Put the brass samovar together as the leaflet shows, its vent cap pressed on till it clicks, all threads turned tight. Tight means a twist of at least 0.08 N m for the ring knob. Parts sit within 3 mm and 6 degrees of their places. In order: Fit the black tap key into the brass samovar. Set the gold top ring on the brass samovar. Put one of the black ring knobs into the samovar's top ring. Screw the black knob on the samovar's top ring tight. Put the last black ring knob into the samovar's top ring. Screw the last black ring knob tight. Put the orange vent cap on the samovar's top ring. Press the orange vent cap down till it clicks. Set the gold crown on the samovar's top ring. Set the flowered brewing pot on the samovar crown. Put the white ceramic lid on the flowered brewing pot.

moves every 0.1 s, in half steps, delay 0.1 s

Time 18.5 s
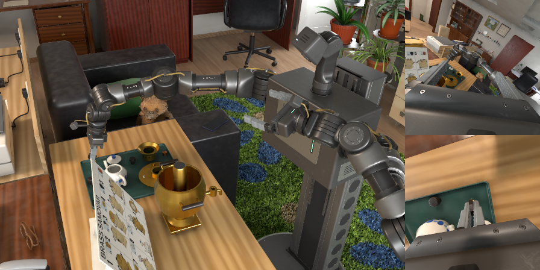C535 R392765588477597491463500593007e468689607 L543651506427507568564472572110e619676409

R503442500
R517422500500496500500
R537424500502490499500
R563430498502480499500 L501502502
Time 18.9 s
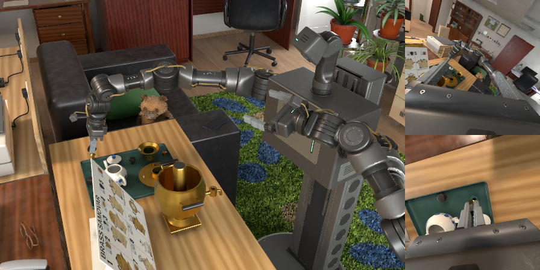C535 R394753588477597491461500592007e468683610 L543651505427507568564472572110e619676409

R586436496500470500500e522434613
R602446489499464498500e531436609
R611454485499462498500e532444591
R613462478499462498500e530458570
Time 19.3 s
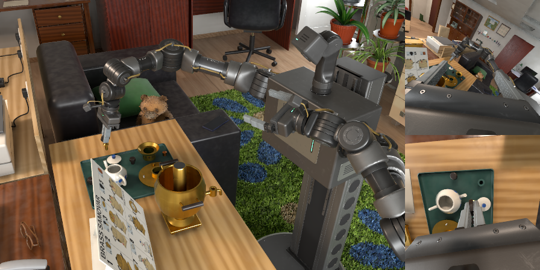C535 R411741587479597487443499582007e472671631 L543651506427507568564472572110e618676409

R613468474500462497500e529460556
R613472471500462497500e525466541
R612474467500462497500e520474530
R613476464500462497500e515478521
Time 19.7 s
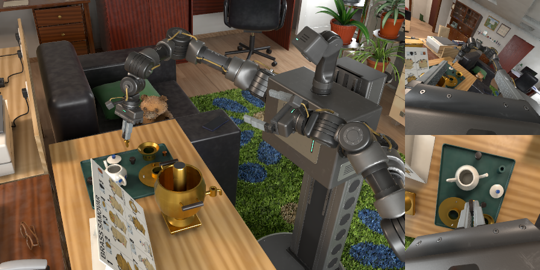C535 R436733581483597481422499562007e479663645 L543651506427507568564472572110e618676409

R611478458500462497500e514468509
R608482455500462497500e514460499
R609482452499462498500e512462489
R610484446499462498500
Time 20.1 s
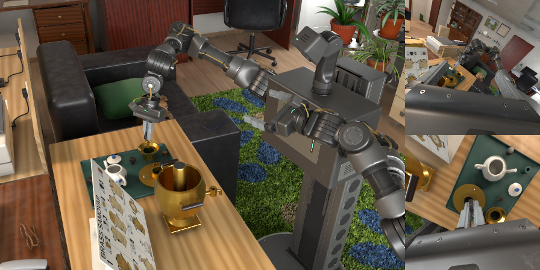C535 R455729573488597478410499543007e481658646 L543651506427507568564472572110e618676409

R607486443500462497500
R605488440500462497500
R602492437500462497500
R602494432500462497500e500462436
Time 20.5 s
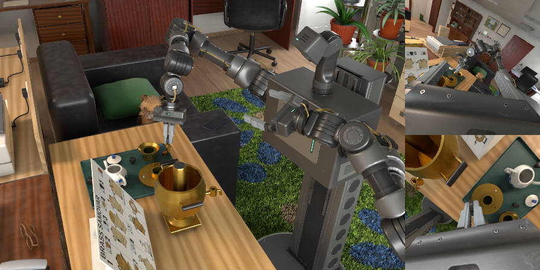C535 R478725560495597476401499515007e481652638 L543651506427507568564472572110e618676409

R599498429499462498500e497468425
R597500426499462498500e494476415
R593506424499462498500e495480406
R589512419499462498500
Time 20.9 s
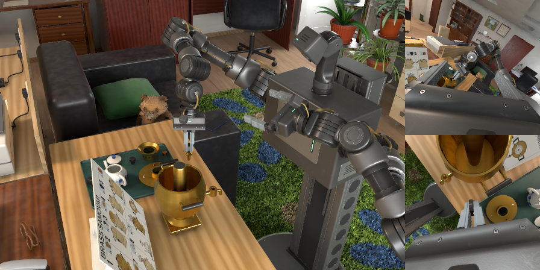C535 R497725546502597475401499489007e479646621 L543651506427507568564472572110e618676409

R585520420500462500500
R576534424500466500500
R562546432499472498500
R538550454499484498500
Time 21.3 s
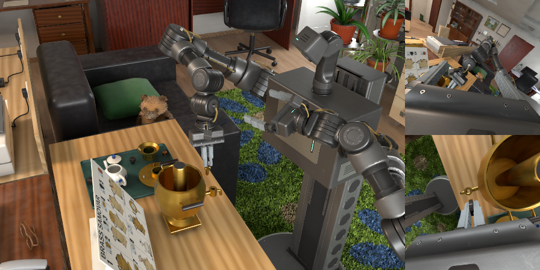C535 R512731530507597477406499466007e479648599 L543651506427507568564472572110e618676409

R519546476499492498500
R507530492
hold
hold
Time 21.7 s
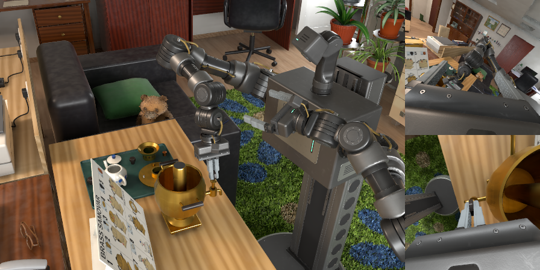C535 R515737527509597476407499462007e478652593 L543651506427507568564472572110e618676409

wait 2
R500504500
R500510500e504492499
R500514500
R500514500
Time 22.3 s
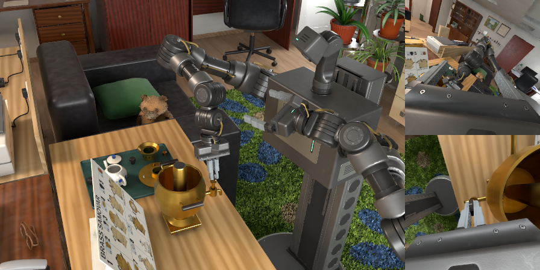C535 R515737527509597476407499463007e478652593 L543651506427507568564472572110e618676409

R500514500
R501514502
R500514500
R500514500
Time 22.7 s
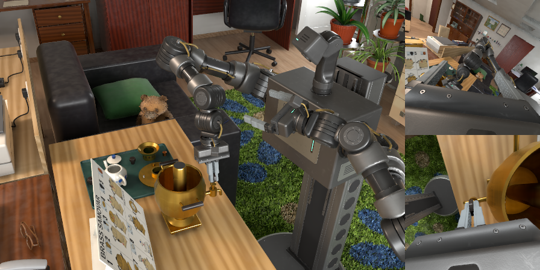C535 R514740527509597476407499463007e478653592 L543651506427507568564472572110e618676409

R500514500
R500514500
R500514500
R500514500
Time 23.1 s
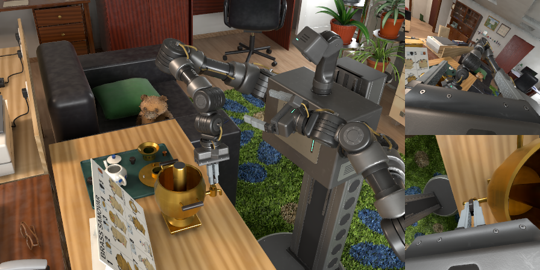C535 R514742527509597476407499463007e477655592 L543651506427507568564472572110e618676409

R500514500
R500514500
R500510500
R500502500
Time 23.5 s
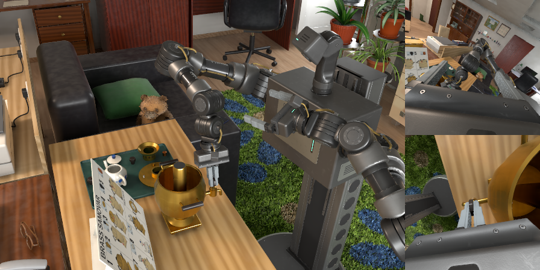C535 R514745527509597476407499463007e476657591 L543651506427507568564472572110e618676409

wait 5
R500502500500500500513
hold
hold
hold
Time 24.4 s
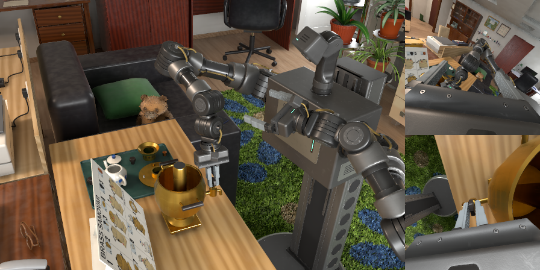C535 R514745527509597476407499463020e476657591 L543651506427507568564472572110e618676409

hold
R499484506
R497456512
R493428520501500502500
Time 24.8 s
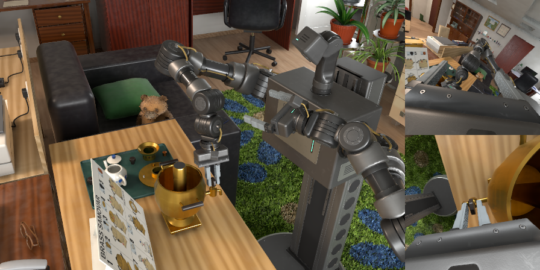C535 R514743527509597476407499463020e476656592 L543651506427507568564472572110e618676409

R486408528501502504500
R473408537501506512500
R460420547503510520540e538424561
R446446558505514526540e536436555
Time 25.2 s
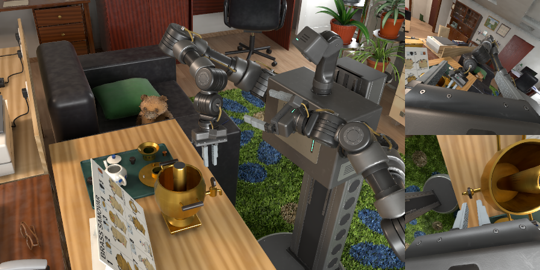C535 R510725534503597477406494465020e480645602 L543651506427507568564472572110e618676409

R433472567507514530540e526456553
R422502573506514525540e509486553
R418526573506514518539
R418544573507514512500e491518559
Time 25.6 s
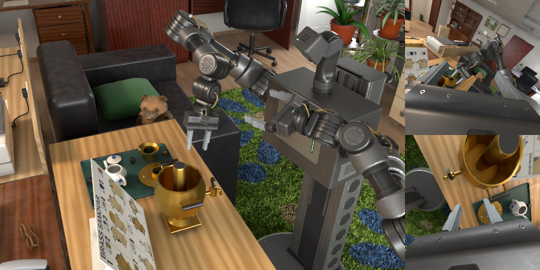C535 R495721549482597482406478475065e484638616 L543651506427507568564472572110e618676409

R422556570506512508500e492522556
R428560564504512505500e488534554
R431566561504512502500e479550553
R433572557502510499500e478562561
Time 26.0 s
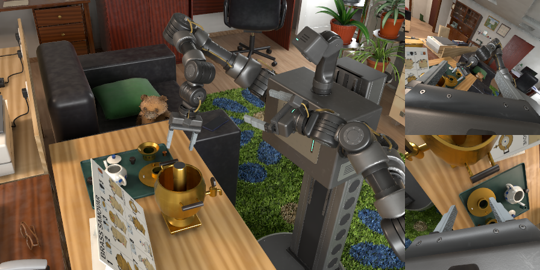C535 R481731561477596486405475481075e482643624 L543651506427507568564472572110e618676409

R435576553497510492500e482574573
R441578548490508483500e490586587
R448576544485508474500e498588591
R455576536481506471500
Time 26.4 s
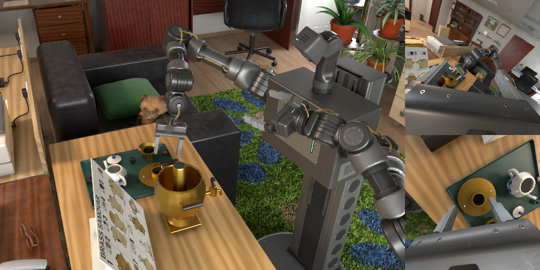C535 R469746572485598484402483488075e478659638 L543651506427507568564472572110e618676409

R460580530480506473500
R469574518483504477500
R479560508490502487500
R490540500
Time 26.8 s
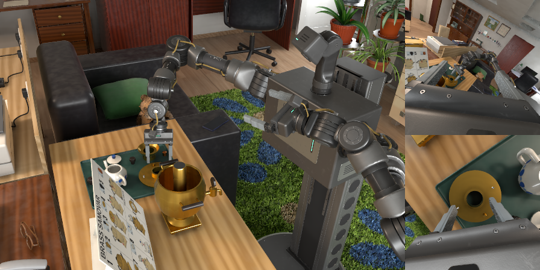C535 R461761577502596472400499493075e479674651 L543651506427507568564472572110e618676409

hold
hold
hold
hold
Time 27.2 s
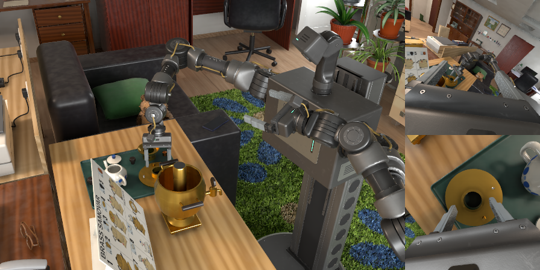C535 R461764577502596472400500493075e478677651 L543651506427507568564472572110e618676409

R499520496
R500536490499502498500
R499540488
R500532490500500500500
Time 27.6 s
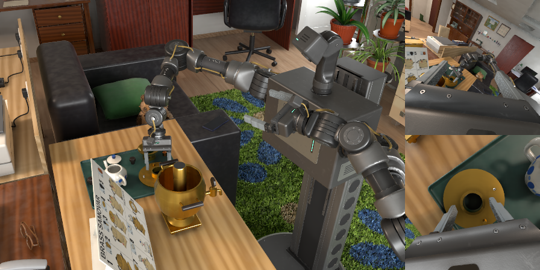C535 R461768576503596471400501493075e477679650 L543651506427507568564472572110e618676409

R501518494
hold
R500502500
R500502500500500500466
hold
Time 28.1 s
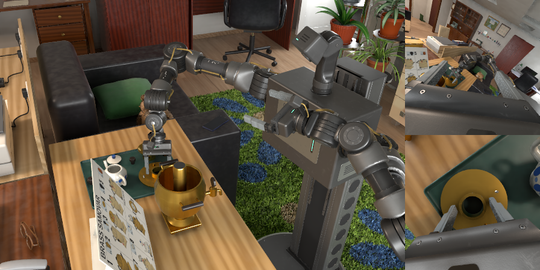C535 R461771575502596471400500493075e476681648 L543651506427507568564472572110e618676409

hold
hold
hold
hold
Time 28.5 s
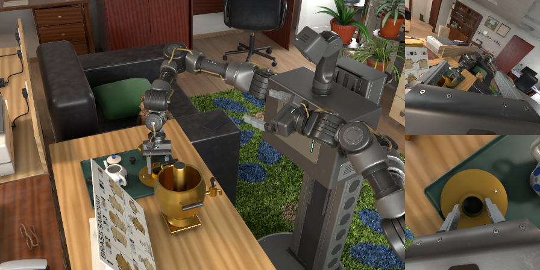C535 R461771575502596472400501493057e476681648 L543651506427507568564472572110e618676409

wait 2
R500470500500502500500
R500438500500506500500e511458512
R499410496498518501500
R502400496500530500500
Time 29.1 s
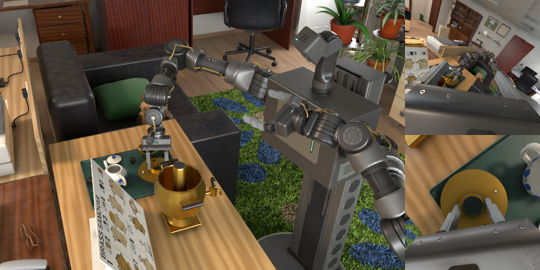C535 R460763575502596471400501496057e477677649 L543651506427507568564472572110e618676409

R501396494500538500500
R501400492500540500500
R502402489500540500500
R504402485500540500500e512438486
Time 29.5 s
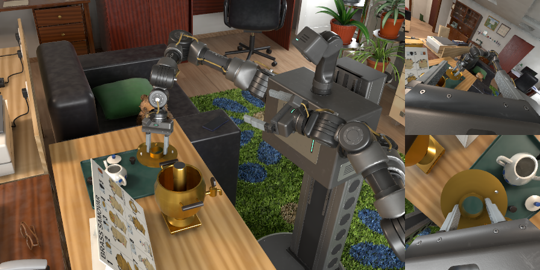C535 R461743574494596472402500522057e480669652 L543651506427507568564472572110e618676409

R507404480500540500500e512434479
R509406476500540500500e513430470
R512408469500540500500e520420463
R514412465500540500500e526412454
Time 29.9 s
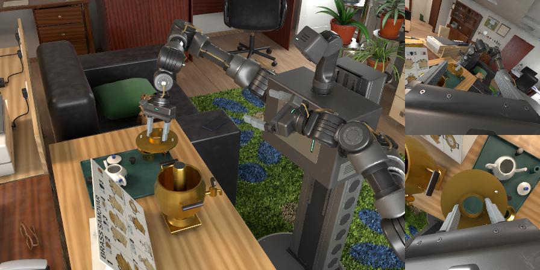C535 R462723570486596475413500549057e482657648 L543651506427507568564472572110e618676409

R518416457500540500500e531406445
R524422448500540500500e532410436
R529430439500540500500e531418425
R530442430500540500500e537420415
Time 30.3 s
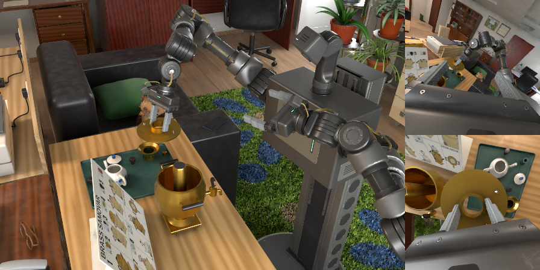C535 R466707560480596480430500571057e487639637 L543651506427507568564472572110e618676409

R533456423500540500500e538428407
R537468418500540500500e533444401
R540482416500540500500e527462395
R540494416498540501500e536464394
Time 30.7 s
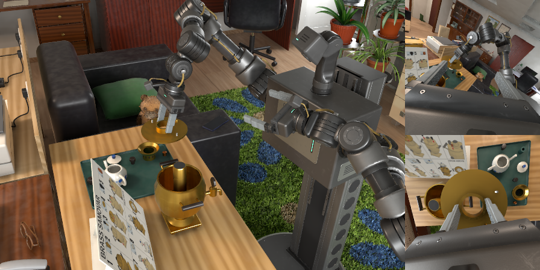C535 R472698545475596486452500588057e494626618 L543651506427507568564472572110e618676409

R540506413498540501500e544466391
R540512416498540501500e541478390
R540524416499538498500e534496391
R537532423499534498500
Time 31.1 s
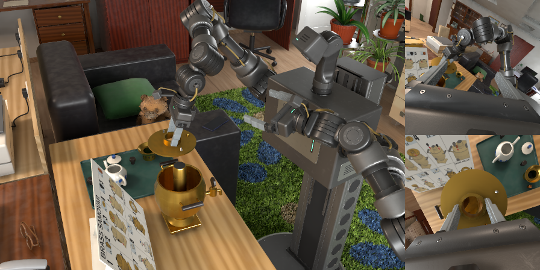C535 R480699527472596493479501598057e500621595 L543651506427507568564472572110e618676409

R529538439500524500500
R520536460498514501500
R510524483
hold
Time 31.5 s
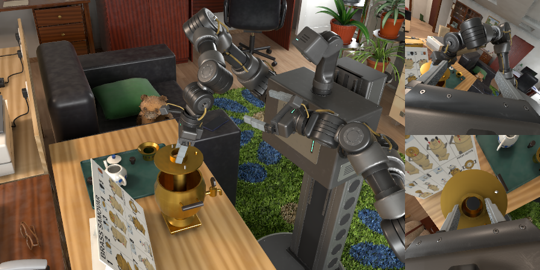C535 R485706516471596497494501600057e503624578 L543651505427507568564472572110e618676409

hold
R500500500
hold
R502508499
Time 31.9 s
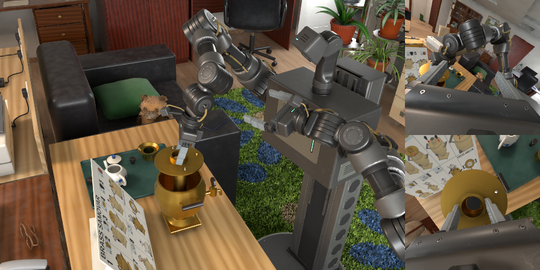C535 R485707516471596497494501600057e503625578 L543651506427507568564472572110e618676409

R501518502501500502500
R501530502
R501536502
R501544502
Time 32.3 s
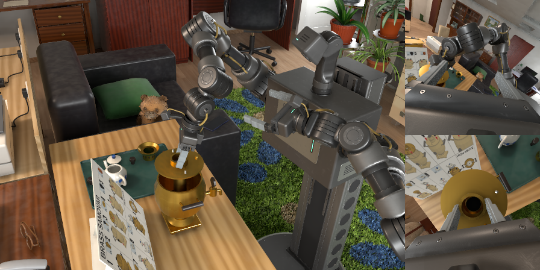C535 R486711516471596498494501600057e502626576 L543651506427507568564472572110e618676409

R501550502
R501550502
R500540500
R500530500
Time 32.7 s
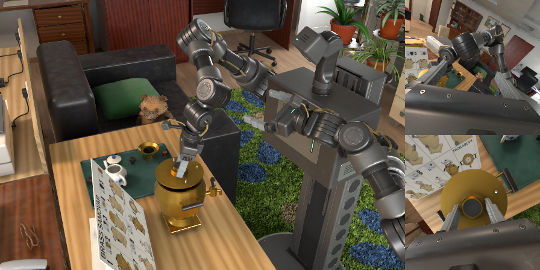C535 R486721516471596498494501600057e498632574 L543651506427507568564472572110e618676409

R503522500
R503516500
hold
hold
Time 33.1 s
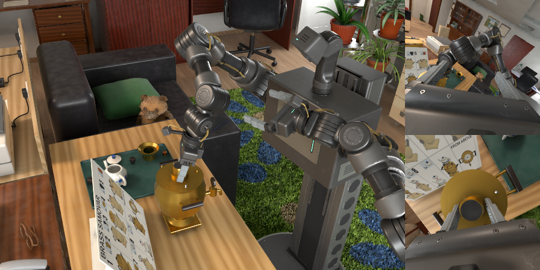C535 R486724516471596498494501600057e497634573 L543651506427507568564472572110e618676409

R500500500
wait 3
R501502502500500500512
hold
hold
R500502500
hold
hold
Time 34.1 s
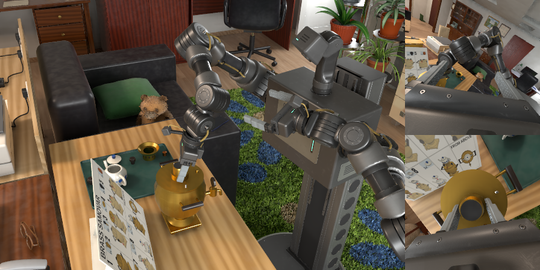C535 R486724516471596498494501600060e497634573 L543651506427507568564472572110e618676409

R500500500
R506480501
R516454501
R524428505
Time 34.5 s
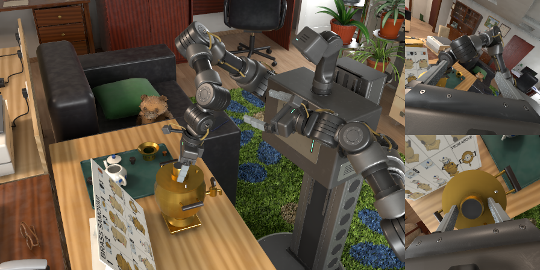C535 R486721516471596498494501600069e497633573 L543651506427507568564472572110e618676409

R524416509500498500500
R514426519498494497500
R499448533496488495500
R476480555495482494500e479484585
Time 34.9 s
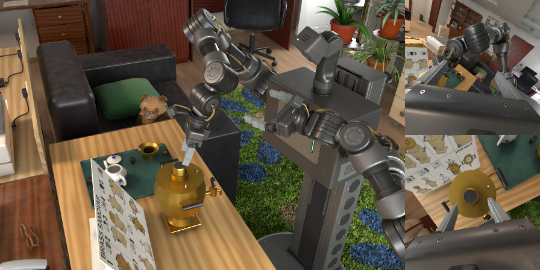C535 R490705519472596495490502599069e501624582 L543651505427507568564472572110e618676409

R456504572494476492471e461502606
R443526582494470495500e449520620
R439538582493468498500e450532617
R438548581497470502500
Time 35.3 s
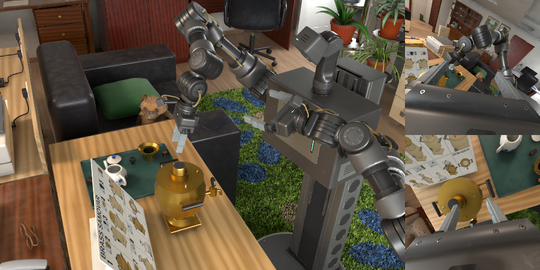C535 R482707532477596487474507596054e495625598 L543651506427507568564472572110e618676409

R437552579500470507500
R435556578507470510500
R435558578512472509500
R435560578514472509500e483534555
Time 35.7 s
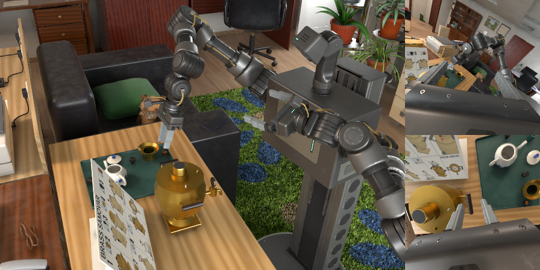C535 R469717548476596484454504589040e487634617 L543651506427507568564472572110e618676409

R437562576514472509500
R437562576514472509500e479552555
R439564575514472509500e479560555
R438566574515472506500e484554549
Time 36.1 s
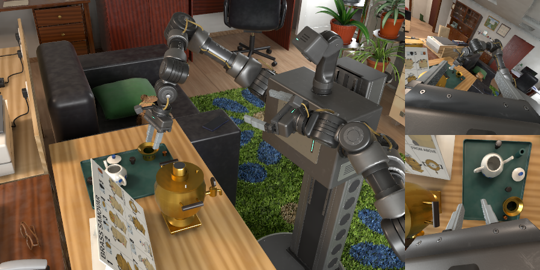C535 R456729564473596488437492578040e482644628 L543651506427507568564472572110e618676409

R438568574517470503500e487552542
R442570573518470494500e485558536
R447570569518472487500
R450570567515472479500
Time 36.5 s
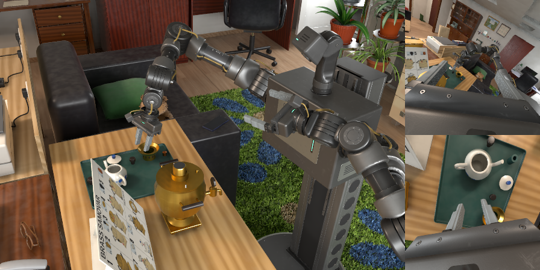C535 R444743579477597494423485562040e479656637 L543651506427507568564472572110e618676409

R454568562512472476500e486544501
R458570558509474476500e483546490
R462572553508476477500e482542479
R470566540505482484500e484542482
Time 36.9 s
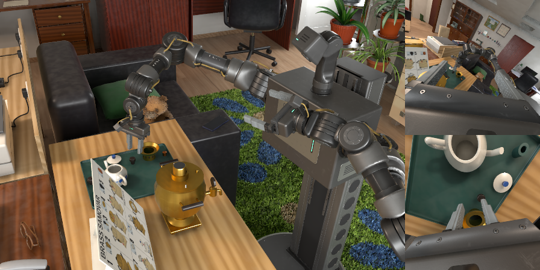C535 R435758593496600499410497544040e474668637 L543651506427507568564472572110e618676409

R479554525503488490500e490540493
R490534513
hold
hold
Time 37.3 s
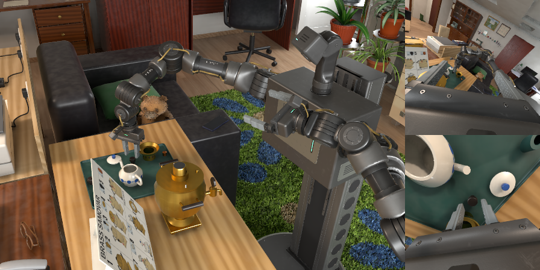C535 R432766596501600500408501539040e473674635 L543651506427507568564472572110e618676409

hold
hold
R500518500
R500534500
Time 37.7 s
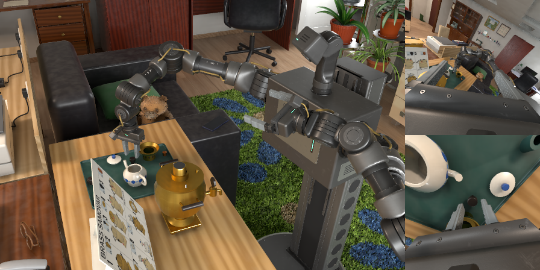C535 R432766596500600500408500539040e473675635 L543651506427507568564472572110e618676409

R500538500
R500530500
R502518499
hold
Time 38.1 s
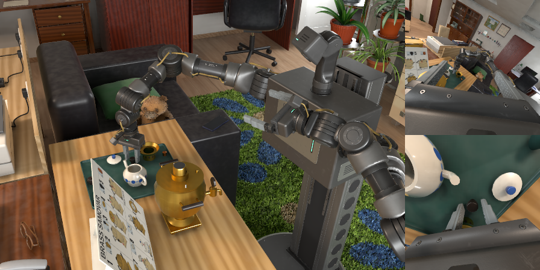C535 R432772596500600500408500539040e472678634 L543651506427507568564472572110e618676409

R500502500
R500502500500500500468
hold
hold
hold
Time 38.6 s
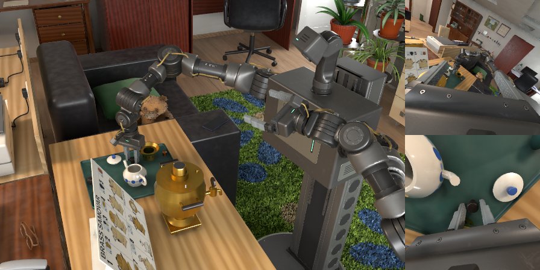C535 R432773596500600500408500539026e472678634 L543651506427507568564472572110e618676409

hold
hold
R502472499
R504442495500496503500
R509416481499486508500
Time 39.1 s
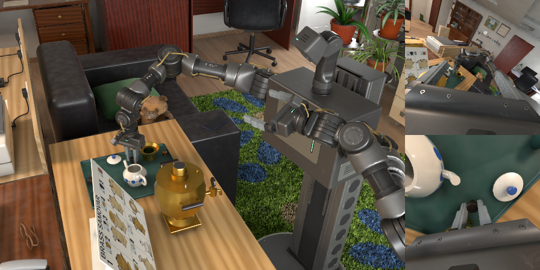C535 R432769596500600500408500539024e473675636 L543651506427507568564472572110e618676409

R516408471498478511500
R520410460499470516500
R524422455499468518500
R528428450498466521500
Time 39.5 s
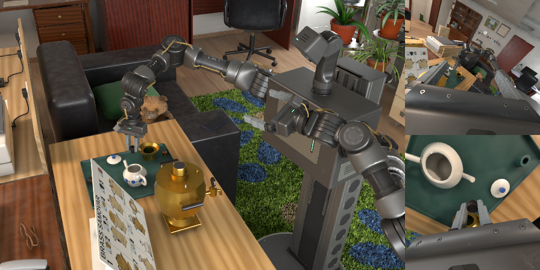C535 R434753591493600499404493527024e475668638 L543651506427507568564472572110e618676409

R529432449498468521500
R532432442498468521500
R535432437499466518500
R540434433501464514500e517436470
